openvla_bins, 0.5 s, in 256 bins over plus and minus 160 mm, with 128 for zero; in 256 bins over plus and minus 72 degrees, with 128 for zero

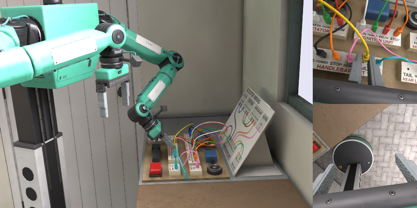R -121 9 1070, 5 96 28, -43 27 -86, 110. L 69 178 1565, 70 69 19, -1 28 -96, 11. Base. Camera 671, -5 -96 -27

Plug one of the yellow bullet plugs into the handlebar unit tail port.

128 128 128 128 128 128 255 128 138 131 128 128 128 0 128 128 128
